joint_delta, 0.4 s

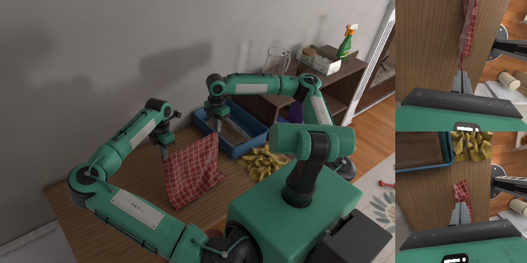R joints 102 40 -93 99 108 -98 -31, 562 -188 260, -16 0 -99, -99 -1 16, 2. L joints 103 27 -94 95 109 -95 -23, 563 83 260, -15 0 -99, -99 0 15, 2. Torso joints 657. Base. Camera -177 554 1158, 57 -49 -66, -62 -78 4

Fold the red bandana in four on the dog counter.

R463471489427467518451502 L465474484425472512447501 B500500500
